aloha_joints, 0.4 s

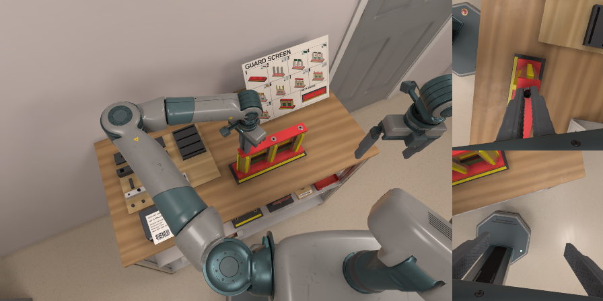R joints 108 47 -74 136 -60 100 -87, 380 -204 379, 0 0 -100, 0 -100 0, 128. L joints 99 44 -99 125 -86 84 -146, 490 186 212, 0 0 -100, 73 68 0, 12. Torso joints 792. Base. Camera 24 229 1084, 46 3 -89, 1 -100 -3
[1.729, 0.760, -1.726, 2.184, -1.509, 1.471, -2.555, 0.09, 1.885, 0.826, -1.296, 2.375, -1.051, 1.750, -1.512, 1.00, 0.792, 0.000, 0.000, 0.000]

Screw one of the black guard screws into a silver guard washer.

[1.730, 0.760, -1.727, 2.182, -1.508, 1.470, -2.937, 0.00, 1.886, 0.826, -1.295, 2.373, -1.050, 1.751, -1.513, 1.00, 0.791, 0.000, 0.000, 0.000]
